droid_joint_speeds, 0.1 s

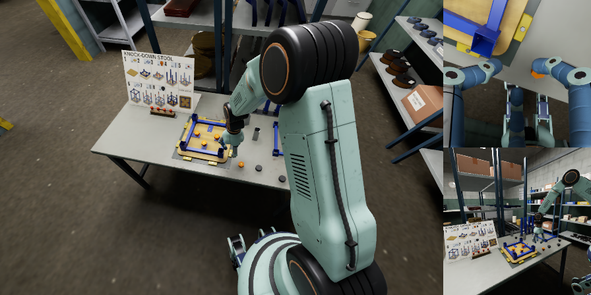R joints -6 34 108 -1 30 127, 451 57 113, 0 1 -100, -50 -87 -1, 42, tips 0 -29 147, 25 14 146, -25 14 147. Torso joints 267. Base. Camera 41 195 783, 54 -12 -84, -21 -98 0

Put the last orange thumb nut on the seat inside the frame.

[0.22, 0.10, 0.38, 0.02, -0.50, -0.69, 0.71, 0.000, 0.000, 0.000, 0.000, 0.000, 0.000, 0.000, 0.000, 0.000, 0.000, 0.000, 0.000, 0.00]
